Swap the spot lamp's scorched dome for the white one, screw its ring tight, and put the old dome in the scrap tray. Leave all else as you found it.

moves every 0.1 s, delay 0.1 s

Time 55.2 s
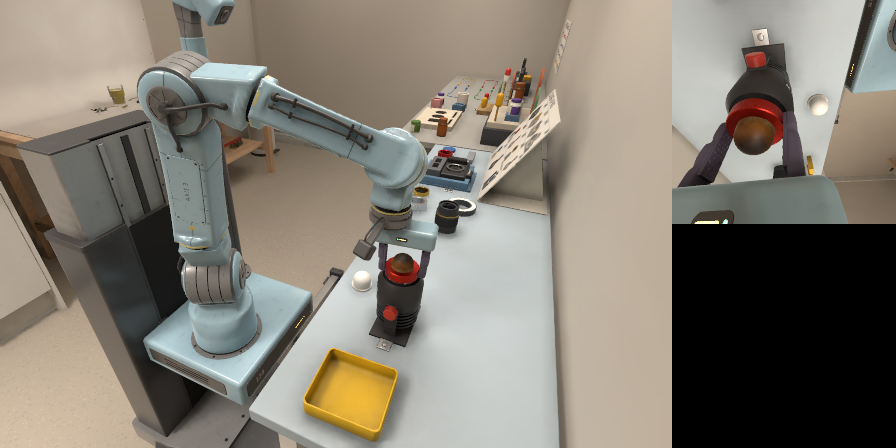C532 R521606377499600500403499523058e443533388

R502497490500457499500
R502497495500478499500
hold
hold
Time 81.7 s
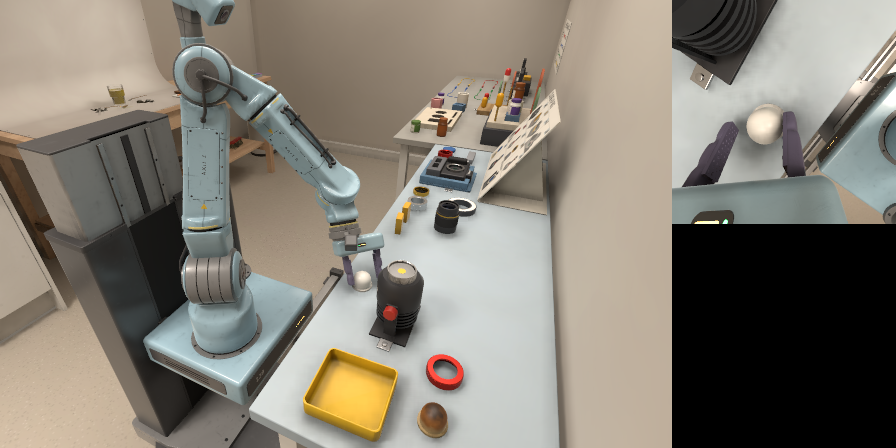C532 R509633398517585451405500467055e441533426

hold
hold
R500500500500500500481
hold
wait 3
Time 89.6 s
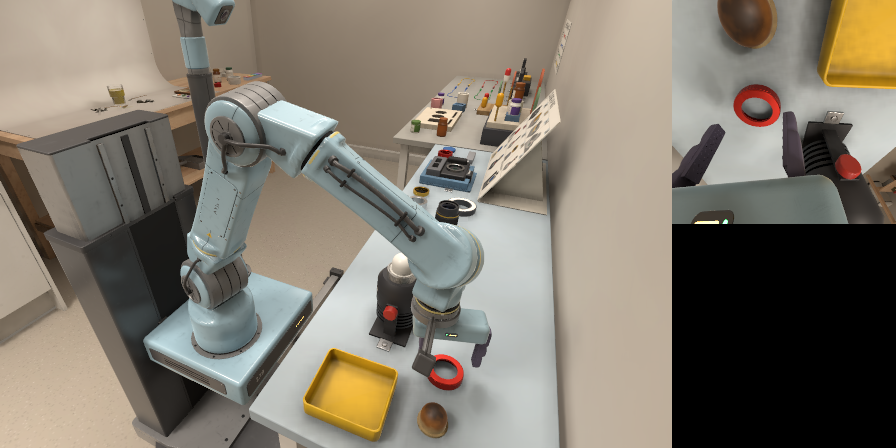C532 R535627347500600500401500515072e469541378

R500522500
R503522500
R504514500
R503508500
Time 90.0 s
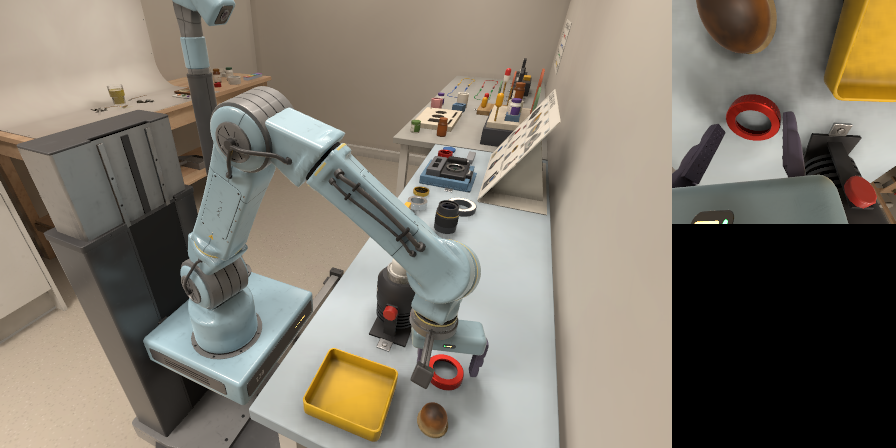C532 R536633347500600500401500515072e471543376

hold
hold
hold
R500500499500500500460
R500500499500500500460
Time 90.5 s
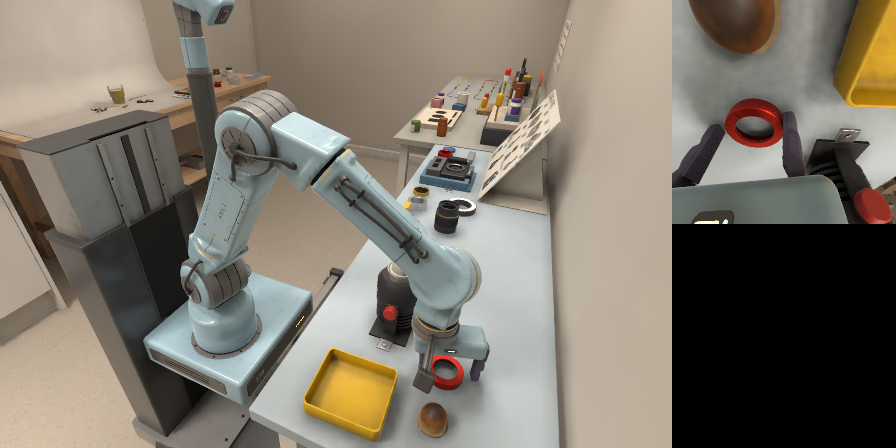C532 R536635347500600500401500515072e472543376

R500500500500500500460
R500499500500500500460
R500499500500500500490
R500500500500500500490
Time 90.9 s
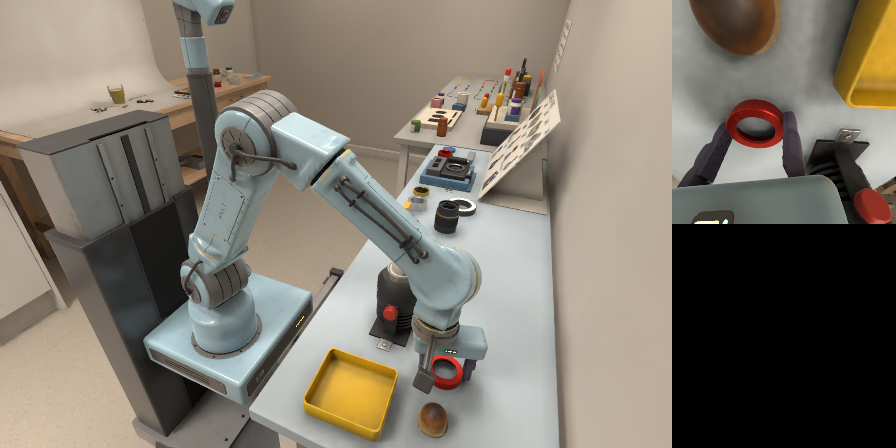C532 R536635346500600500401500515058e472543376

R500495500500499500490
R500485500
R500472499500497500500
R500462498500493500500
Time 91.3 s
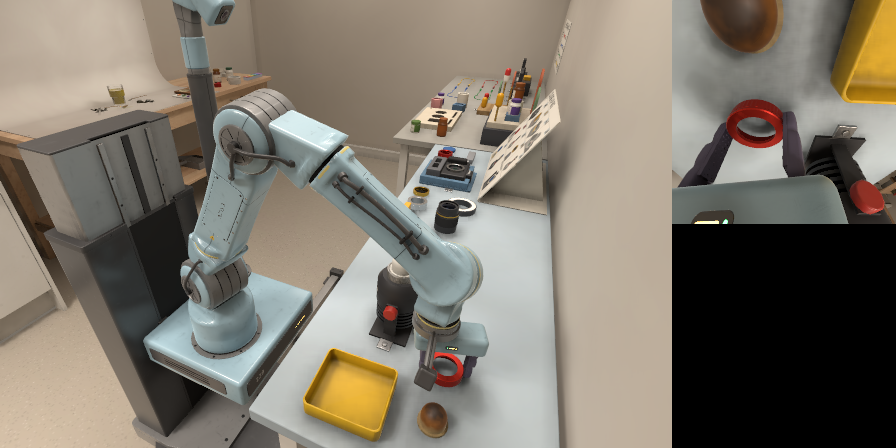C532 R536632346500600500401500514058e471543376

R500455499500491500500
R499451500500490500500
R496452504500489500500
R493455510501488500500
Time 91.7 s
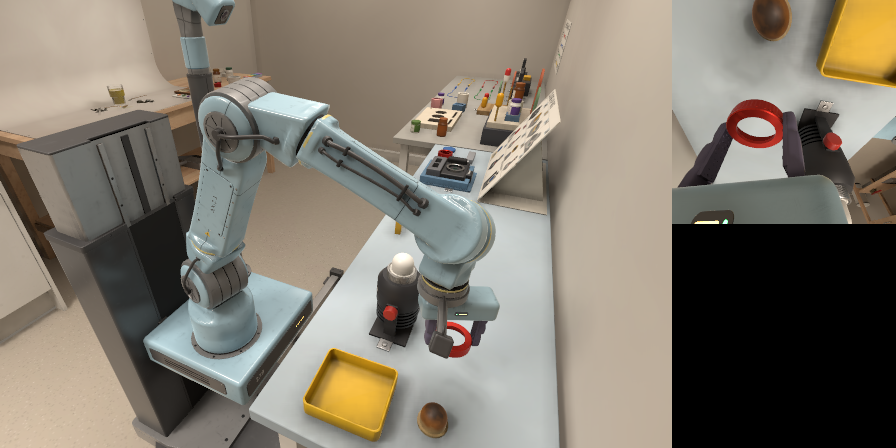C532 R536613346500600500400500501058e466539380

R489460519501488500500
R484468527500487501500
R481478534500488501500
R480489537500489500500
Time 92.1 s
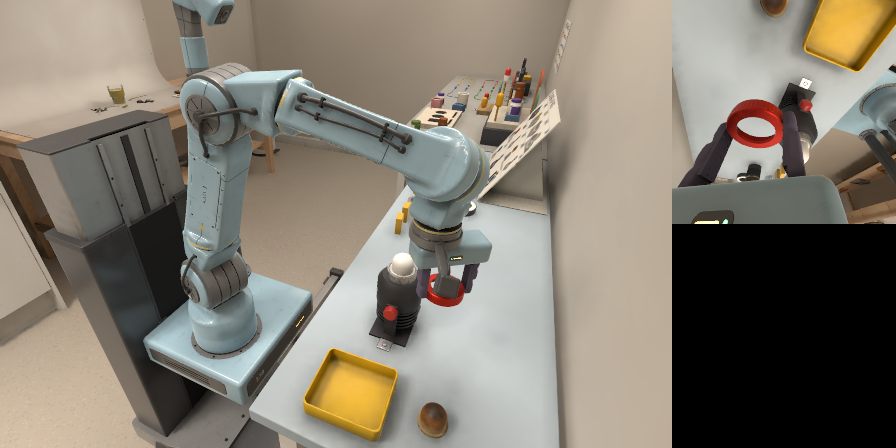C532 R531596354500600500402500483058e458535387

R481496536500491500500
R484499531500492500500
R488502522501495500500
R492504514501497500500
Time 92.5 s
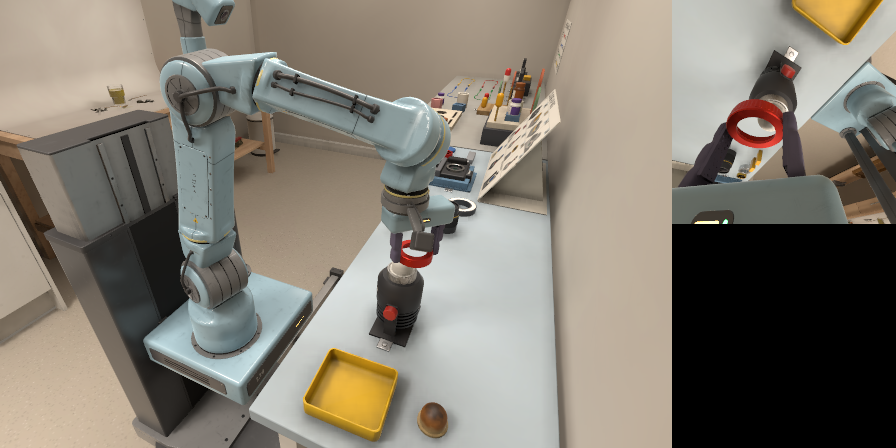C532 R523593369500600499405500468058e448532397

R497504507
R499502503
hold
hold
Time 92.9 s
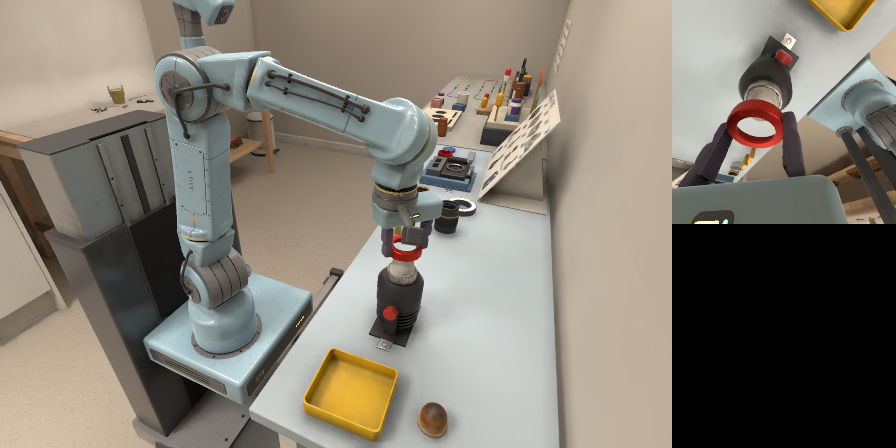C532 R521594373500600500406500466058e445531400

hold
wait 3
R500508500
R500517500
R501521500
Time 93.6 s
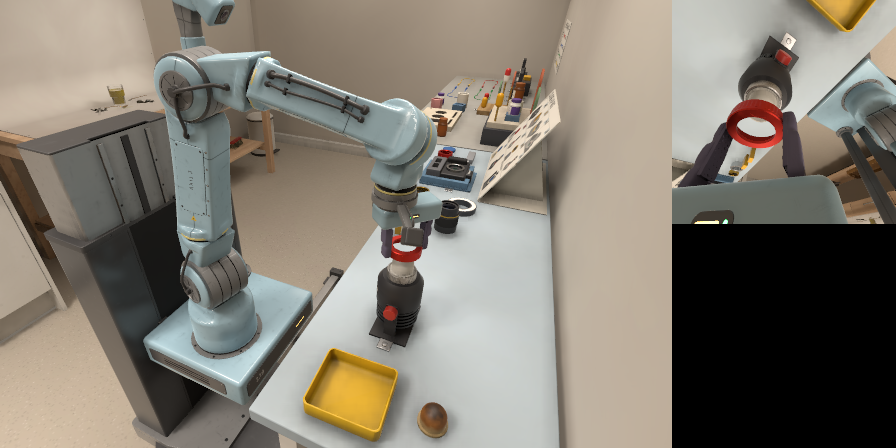C532 R521596373500600500406500466058e445531399

R500520500
R500516500
R500512500500501500500
R499507502500511500500
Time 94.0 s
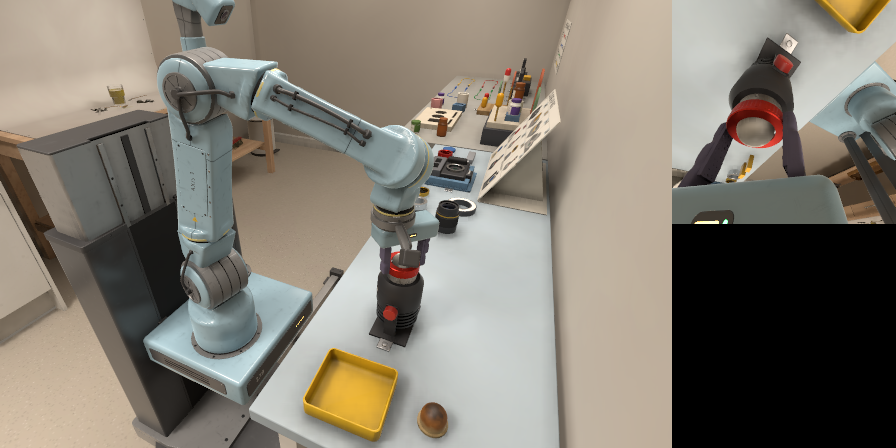C532 R521604373500600500406500466058e447532398

R499503506500523500500
R499503509500535500500
R500503511500543500500
R502503512500545500500
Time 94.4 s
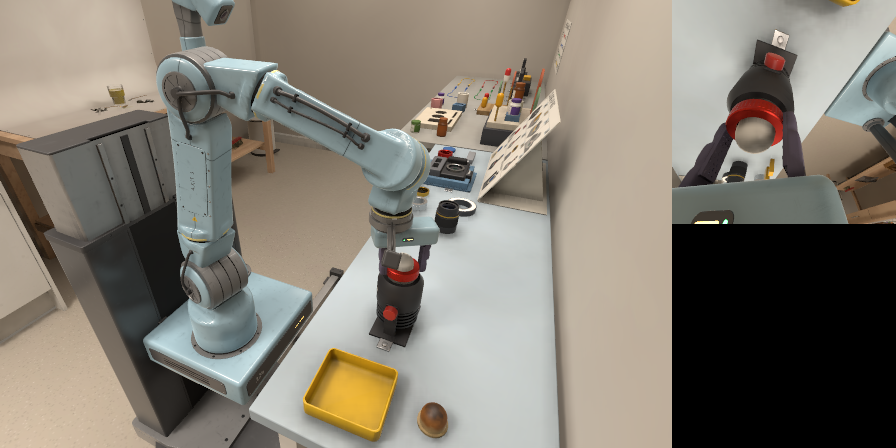C532 R521605375500600500400500497057e446532399

R504503511500545500500
R506503511500545500500
R508503509500545500500
R509503508500546500500
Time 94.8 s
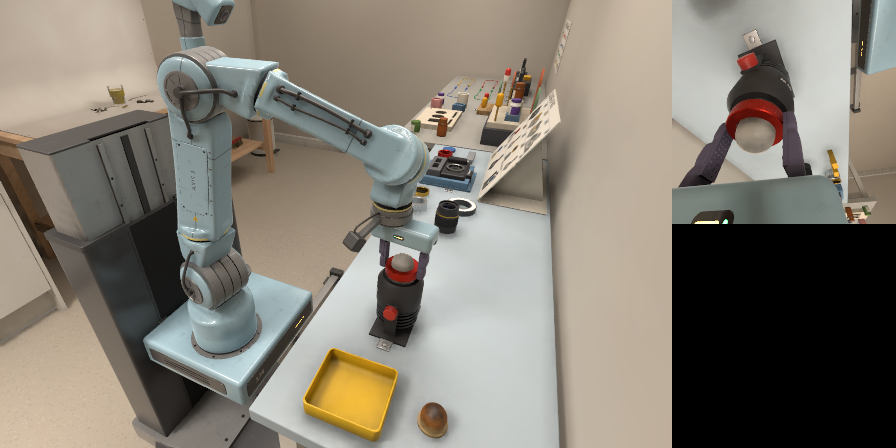C532 R522605380500600500420500561057e447532400

R511503506500546500500
R512503505500546500500
R513503503500548500500
R513503501500548500500
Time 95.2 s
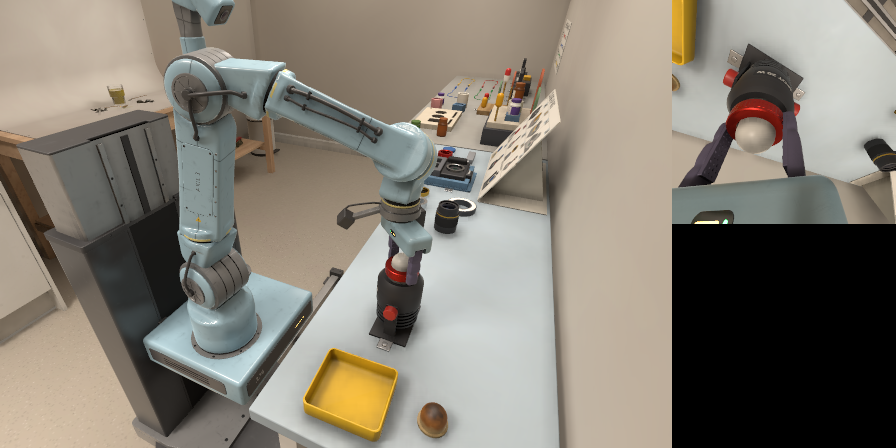C532 R526605383500600500477500597057e450532399

R513503498500548500500
R513503496500550500500
R512503494500550500500
R510503492500550500500
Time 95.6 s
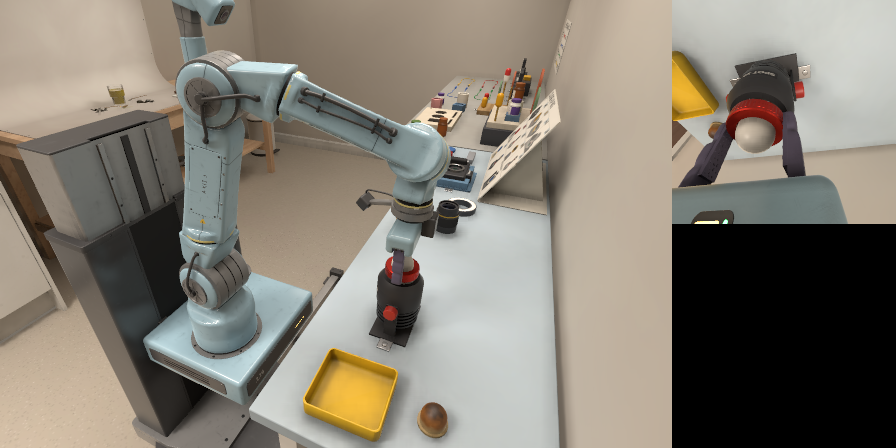C532 R531605382500600500549500587057e454533397

R509503490500551500500
R507503488500552500500
R504503487500553500500
R501503486500554500500
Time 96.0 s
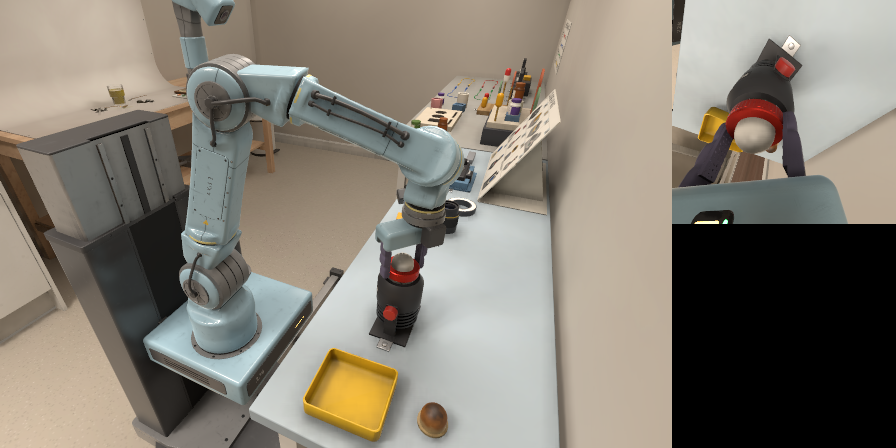C532 R535605378500600500596500529057e458534396

R499503486500555500500
R496503487500555500500
R493503488500554500500
R491503490500555500500
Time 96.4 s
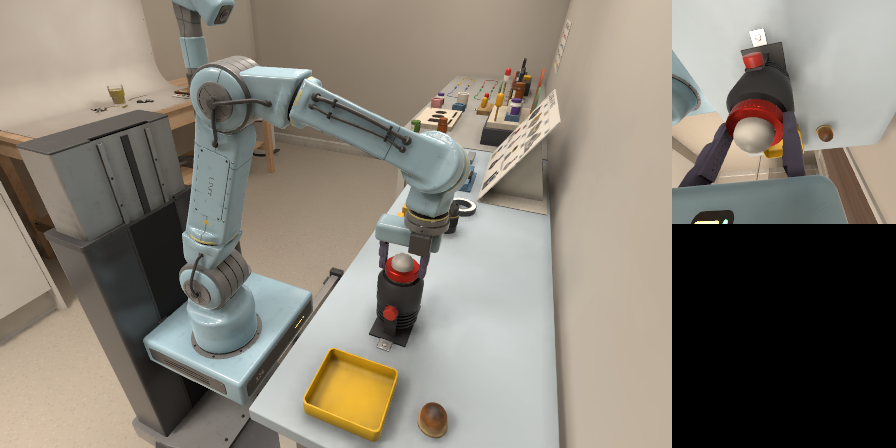C532 R534605372500600500587500451057e459534396

R489503492500555500500
R488503495500553500500
R487503497499552500500
R487503500499551500500
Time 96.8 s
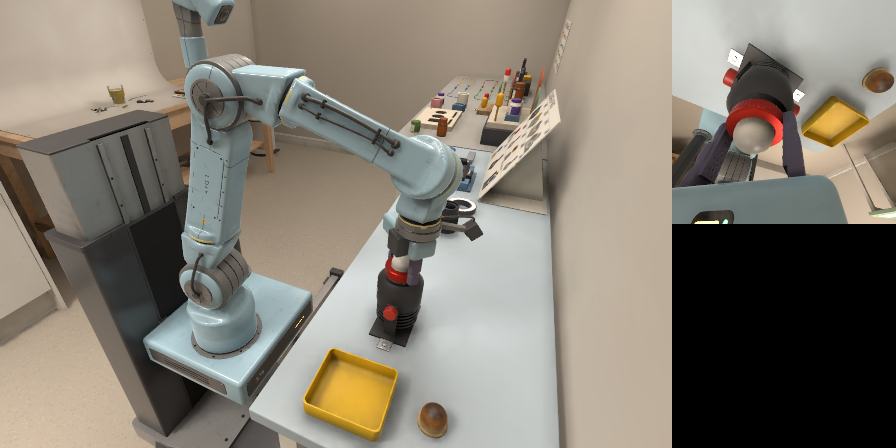C532 R530605369500600501524501403057e457534397

R488503502500549500500
R492503502500532500500
R497503501499513500500
hold
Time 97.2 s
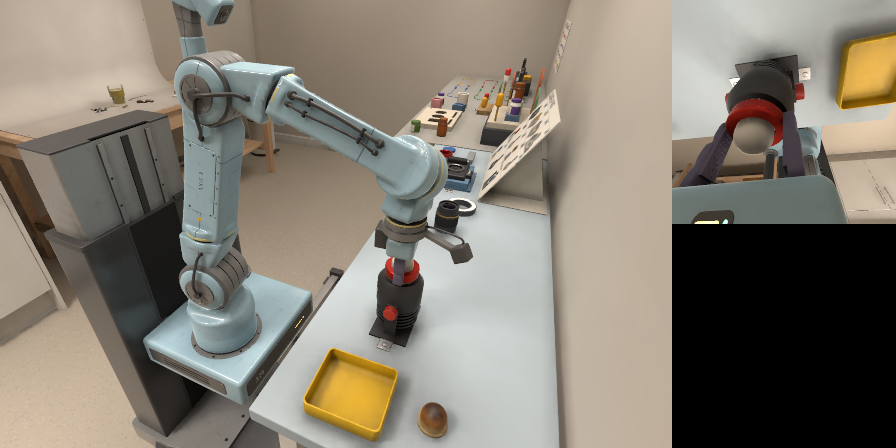C532 R525606369500600501461501408057e453533399

hold
R499502497500500500514
R499501495500497500500
R504499494499479500500
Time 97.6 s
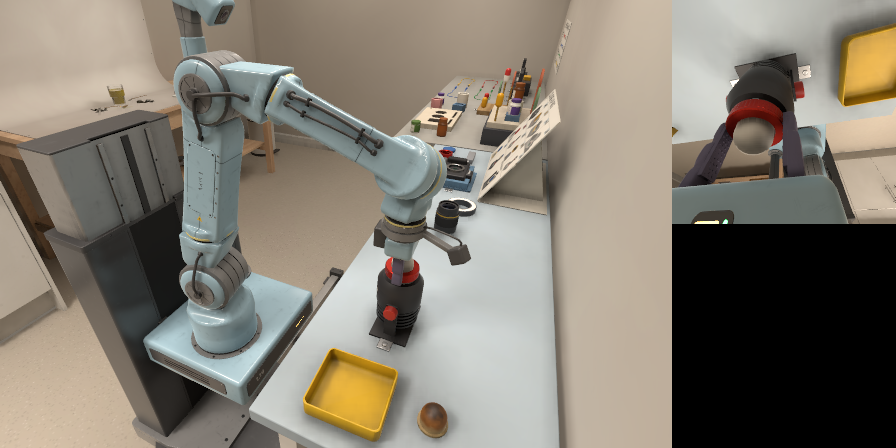C532 R525606369500600501458501409060e453533399

R511499496499460500500
R515500499500451500500
R515500502500449500500
R515500505500448500500
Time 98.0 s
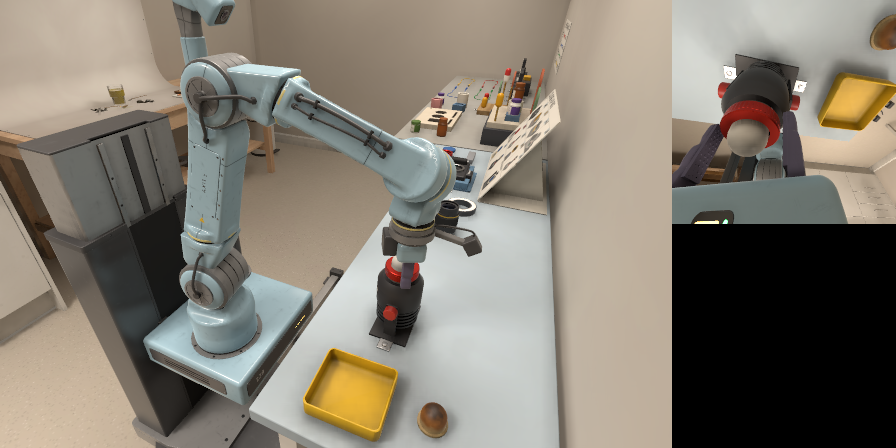C532 R529606367500600500507500400072e456534397

R514500507500448500500
R512500510500447500500
R510500512500447500500
R507500514500448500500
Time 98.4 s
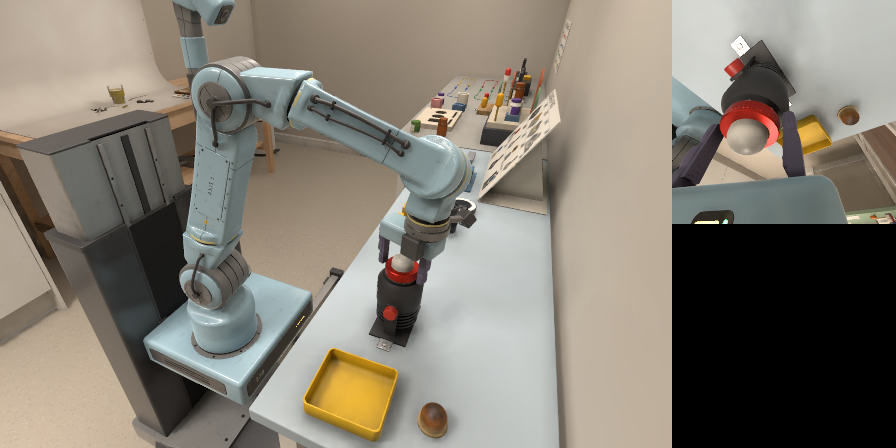C532 R535606370500600500576500435072e460535396

R505501516500448500500
R501500516500447500500
R498500515500447500500
R494500515500447500500
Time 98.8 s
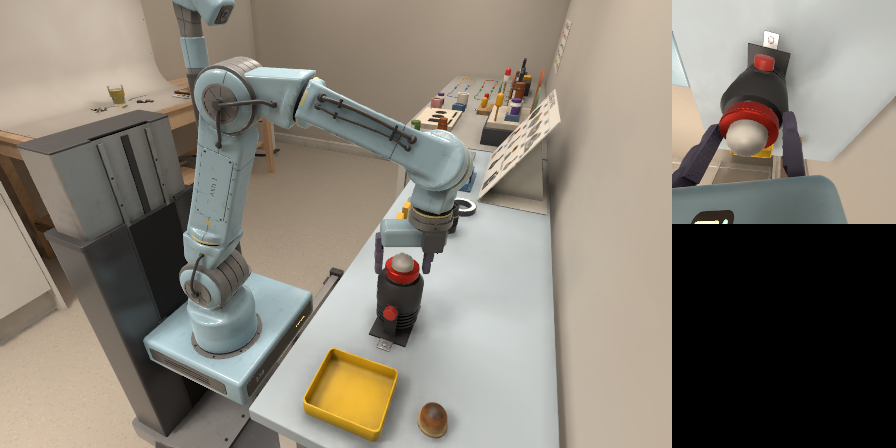C532 R537606377500600500600500509072e460535396

R492500514500448500500
R489500511500449500500
R488500509500449500500
R487499507500450500500
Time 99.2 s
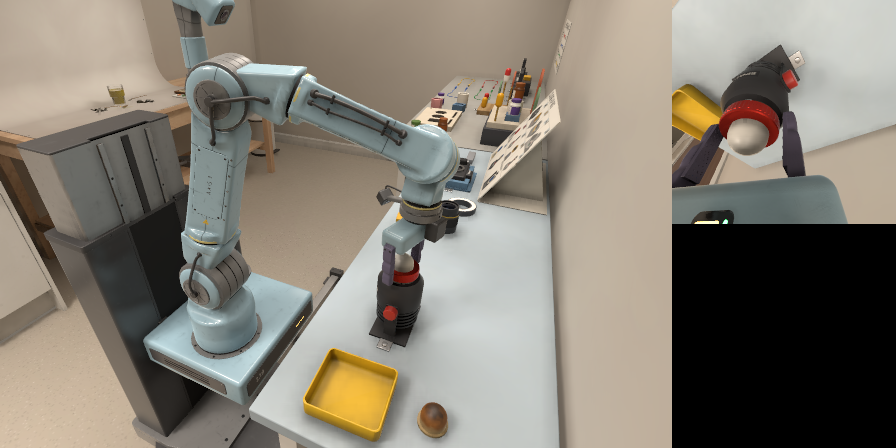C532 R534606382500600500563500578072e456534397

R486500504500450500500
R485500501500452500500
R486500498500454500500
R487500496500454500500
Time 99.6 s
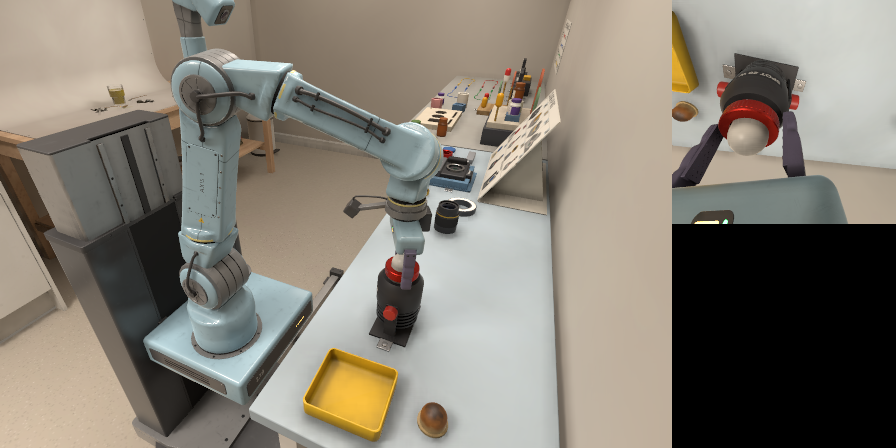C532 R528606384500600500494500600072e451532399

R488500494500455500500
R489500493500456500500
R492500491500457500500
R495500488500456500500
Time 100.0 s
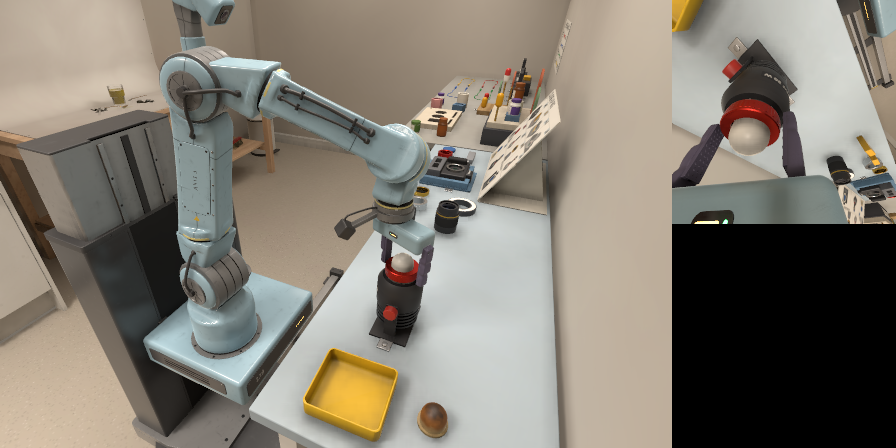C532 R522606382500600500432500573072e447532401

R498500489500464500500
R499500494500482500500
hold
hold
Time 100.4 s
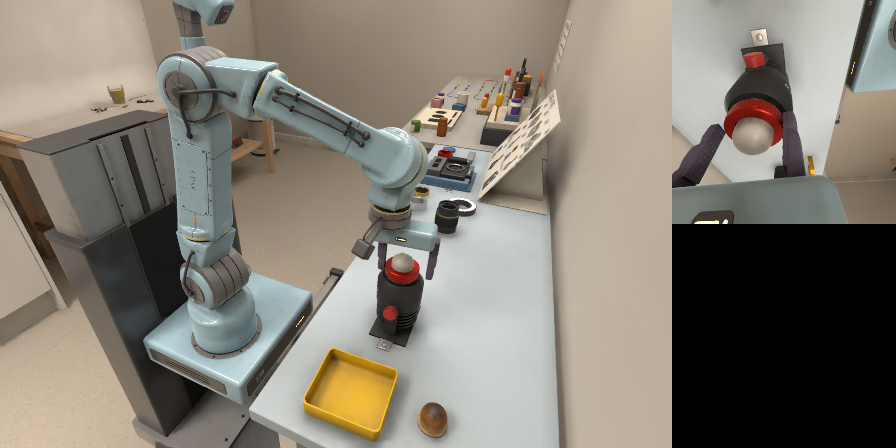C532 R521606378500600500405500532072e446532400

hold
R500500500500500500460
R500500500500500500460
R500500500500500500460
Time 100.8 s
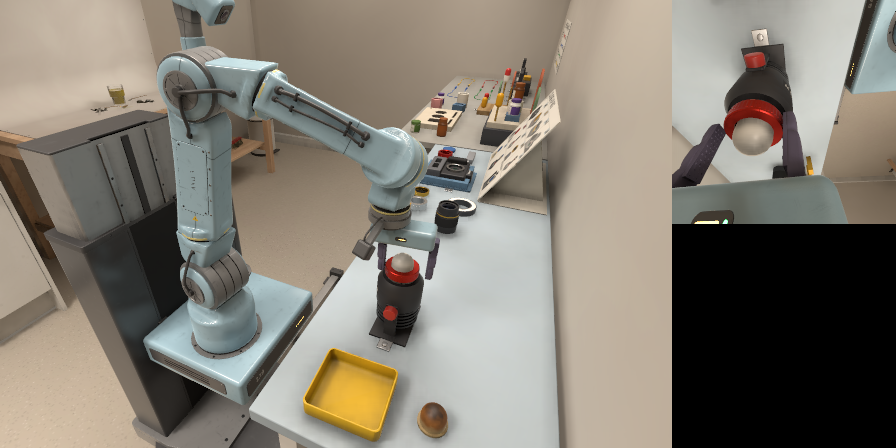C532 R521606378500600500405500532067e446532400

R500500500500500500460
R499500501500500500490
R499500501500500500490
R500500503500509500490
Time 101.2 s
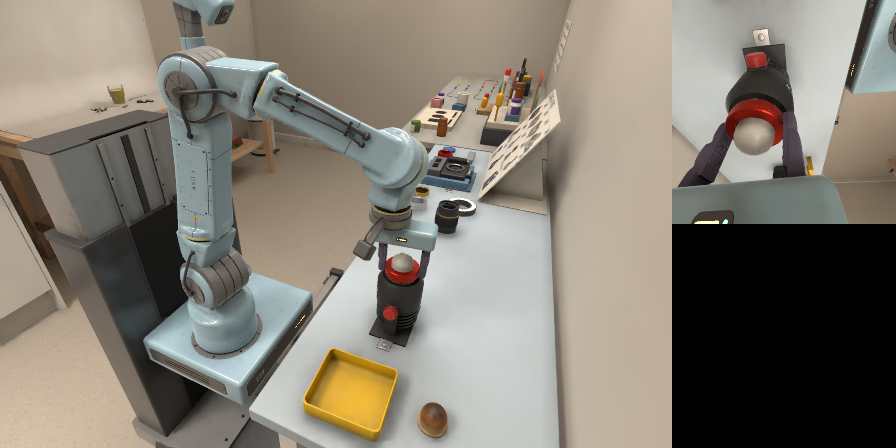C532 R521606378500600500405500532058e446532400

R503500506500527500500
R506500509500540500500
R508500509500544500500
R509500507500545500500
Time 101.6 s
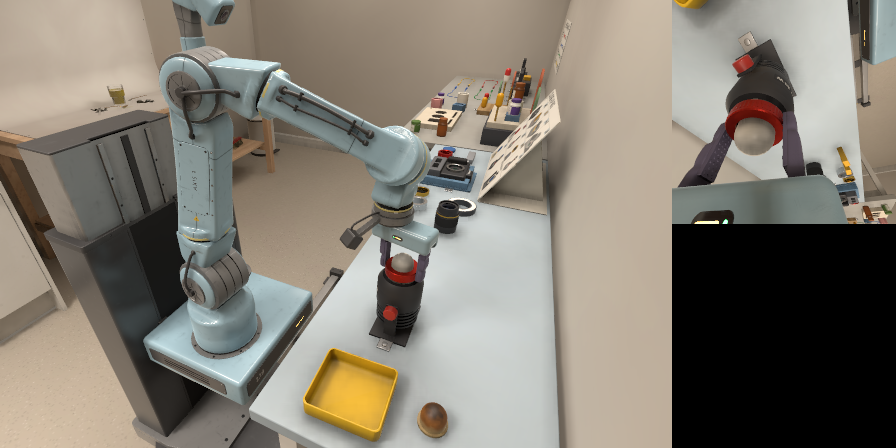C532 R523606381500600500427500569058e447532400

R511500506500545500500
R512500504500545500500
R513500502500547500500
R513500500500548500500
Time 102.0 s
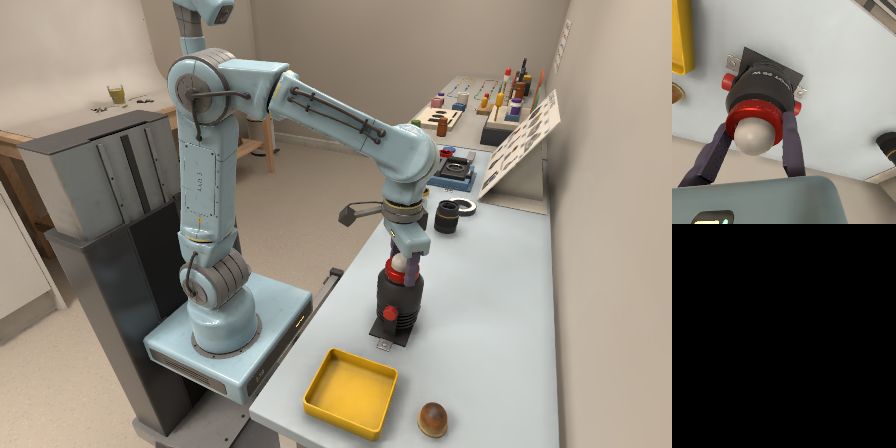C532 R527606383499600500488500599058e450532399

R513500498500549499500
R512500495500549499500e510503493
R512500493500551500500
R510500491500552500500
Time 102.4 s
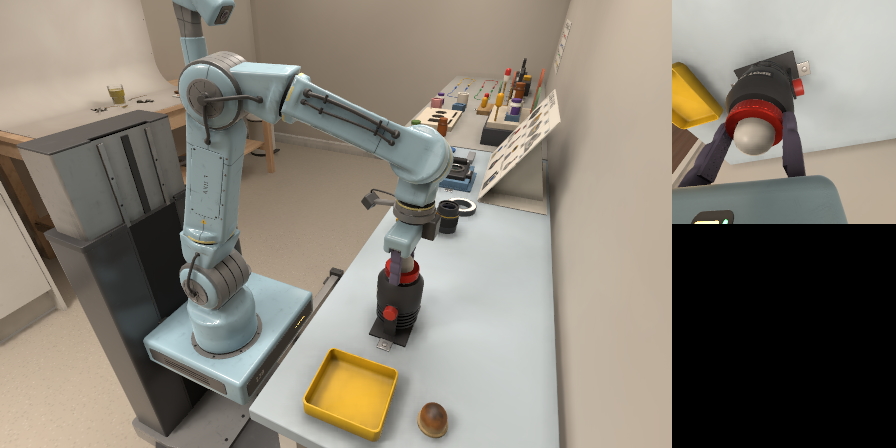C532 R532606382500600500558500582058e455533397

R508500490499551500500
R506500488499551500500
R504500487499553500500
R501500486500554500500
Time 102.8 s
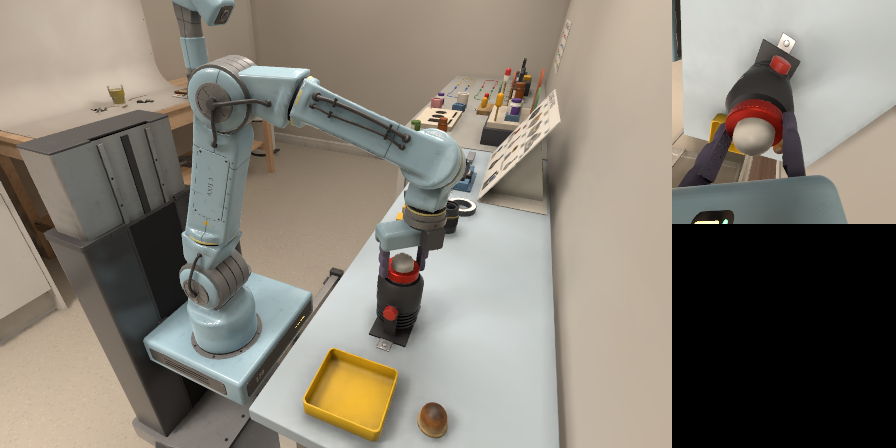C532 R535606377500600500599500517058e458534395

R498500487500554500500
R495500488499554500500
R493500489500554500500
R491500491500554500500
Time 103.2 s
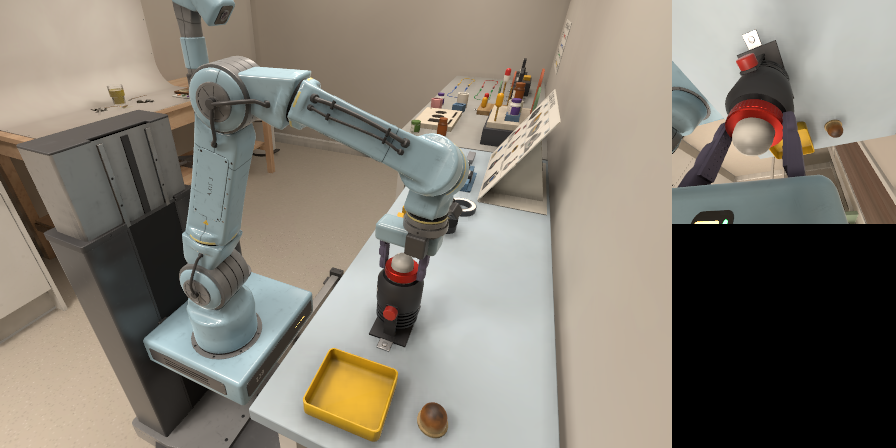C532 R534606371500600500580500440058e459535395

R489500493500554500500
R488500495500553500500
R488500498500552500500
R488500500500551500500
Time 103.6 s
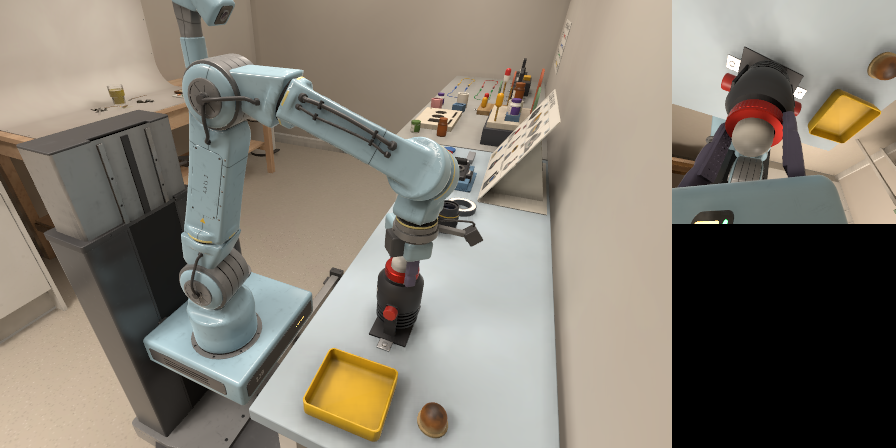C532 R529606368500600500512500401058e456534397

R488500503500549500500
R492500503500536500500
R497500502500516500500
hold
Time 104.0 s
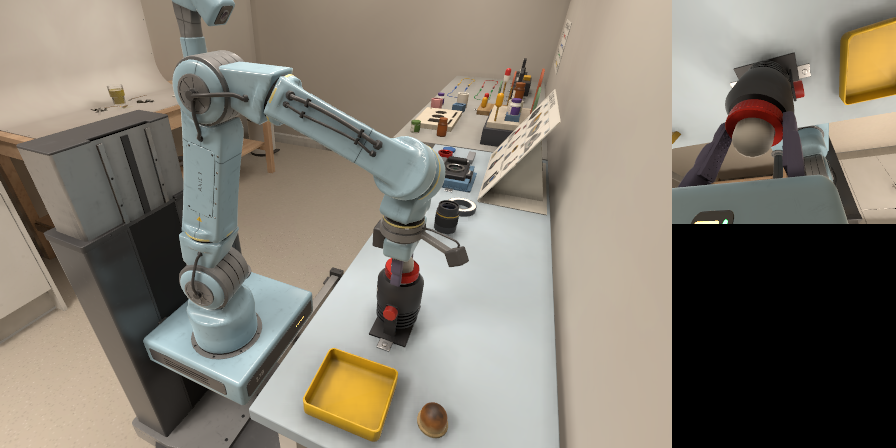C532 R525606369500600500453500412058e452533399

R500500500
R500500500500500500514
R499500498
R498500496500499500500
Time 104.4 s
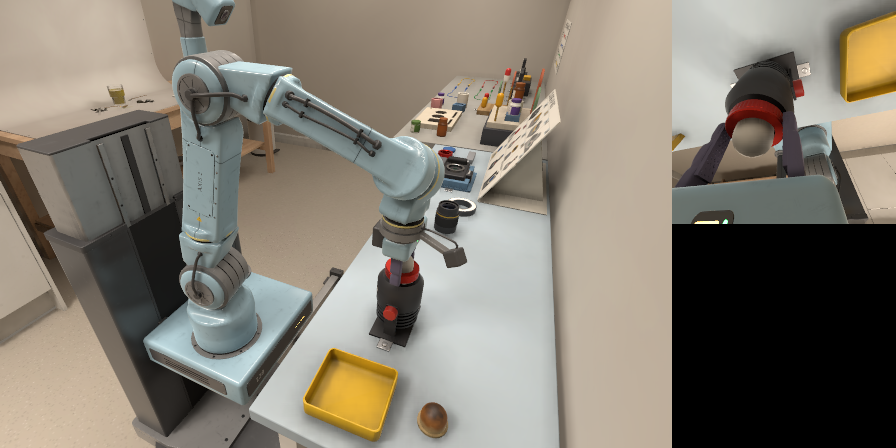C532 R525606369500600500452500412065e452533399

R502500494500486500500
R508500495500467500500
R513500497500455501500
R515500499500450500500
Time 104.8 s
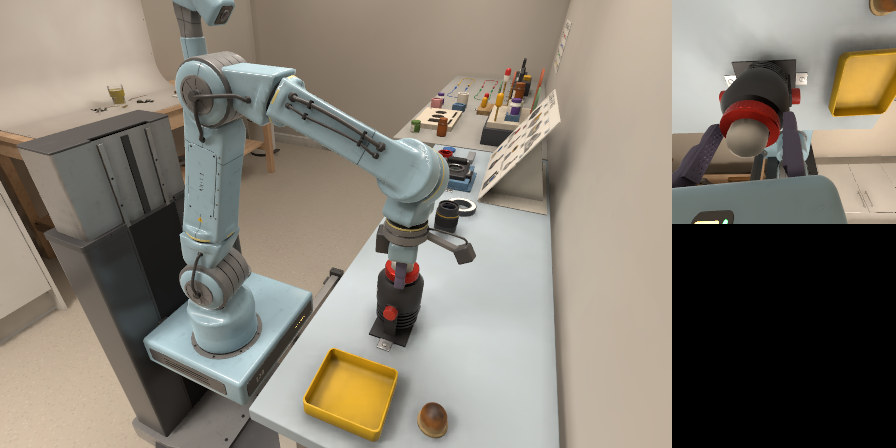C532 R526606367500600500482500402072e454533398

R516500502500448500500
R515500506500447500500
R514500508500447500500
R512500511500447500500
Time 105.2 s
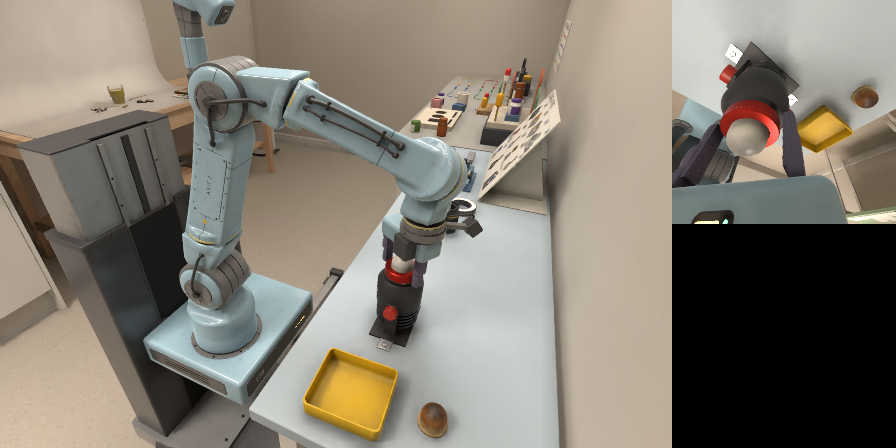C532 R533606369500600500557500418072e459534396

R510500513500446500500
R506500515500446500500
R503500515500447500500
R500500516500447500500
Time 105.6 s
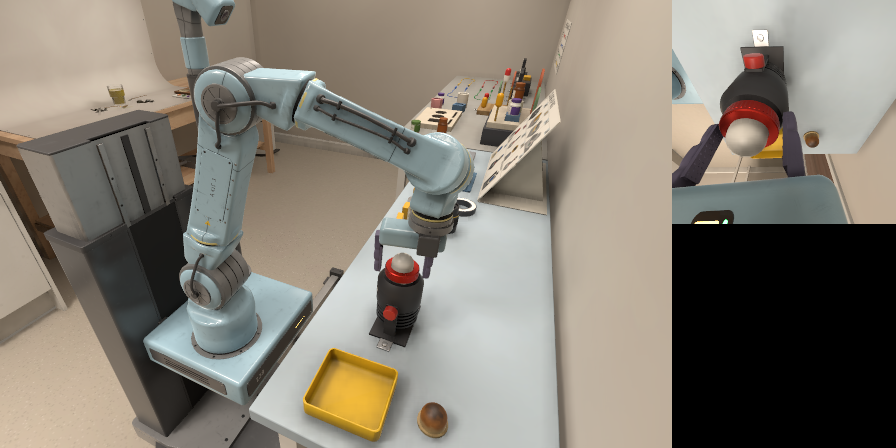C532 R537606374500600500599500485072e461535395

R497500516500446500500
R493500515500446500500
R491500513500447500500
R489500511500448500500
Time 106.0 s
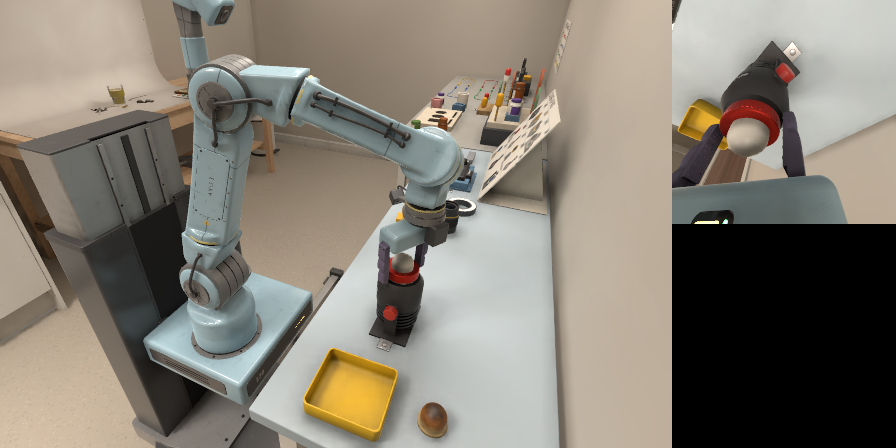C532 R535606381500600500579500562072e458534396

R487500509500449500500
R485499506500450500500
R486500503500451500500
R486500499500452500500
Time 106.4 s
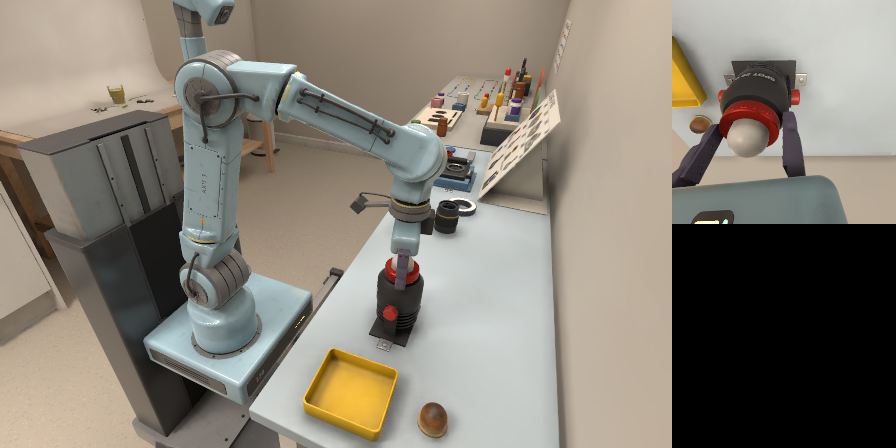C532 R529606384500600500514500599072e453533398

R486500498500453500500
R487499495500454500500
R488500493500455500500
R490500491500455500500
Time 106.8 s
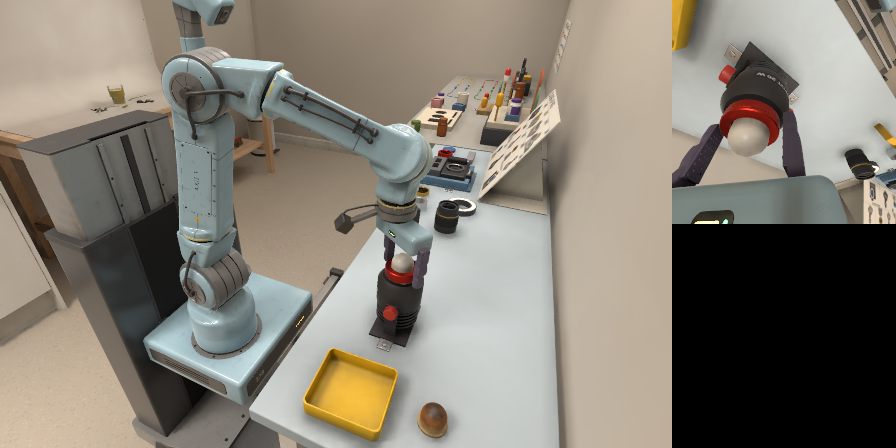C532 R524606383500600500447500585072e448532400

R493500489500455500500
R497500488500457500500
R499500492500472500500
R499500497
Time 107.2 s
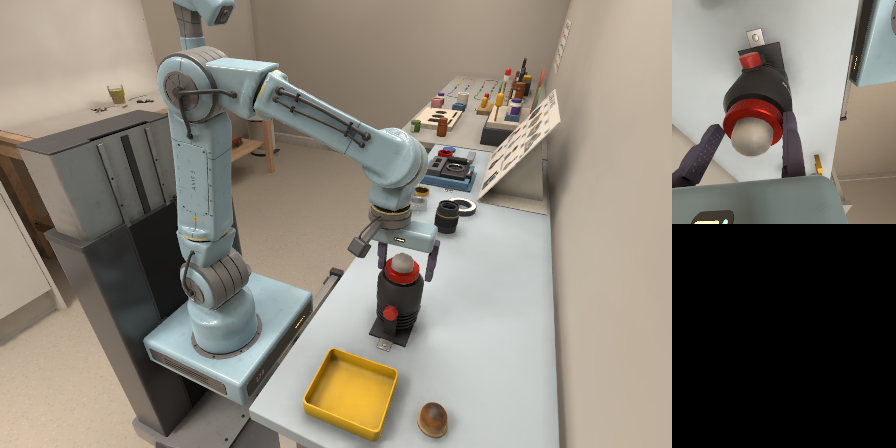C532 R521606378500600500407500536072e446532400

hold
hold
R500500500500500500460
R500500500500500500460
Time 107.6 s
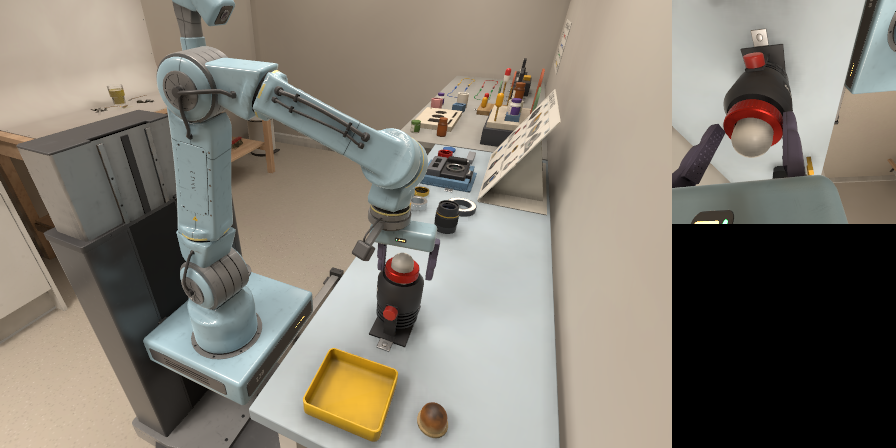C532 R521606378500600500405500532072e446532400

R500500500500500500460
R500500500500500500460
R499500500500500500490
R499500501500500500490
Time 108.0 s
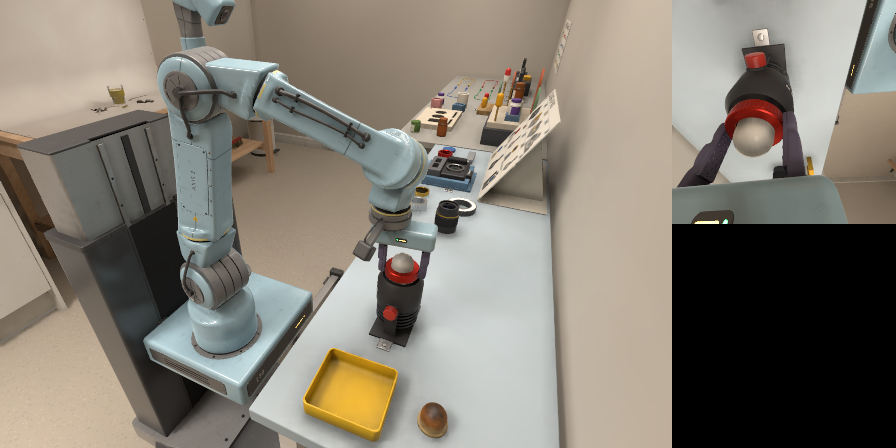C532 R521606378500600500405500532058e446532400

R499500501500502500490
R502500504500517500500
R504500508500535500500
R507500509500544500500
